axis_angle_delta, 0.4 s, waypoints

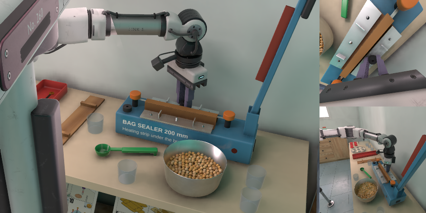R 741 -373 95, 7 -2 -100, 79 61 4, 22. Base. Camera -300 -310 710, 85 0 -52, 4 -100 7

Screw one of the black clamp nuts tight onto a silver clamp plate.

position: 0.1 0.1 0.0; rotation: 0.06 -0.05 1.00 6.8; gripper: 3.7
base: 0.0 0.0 0.0
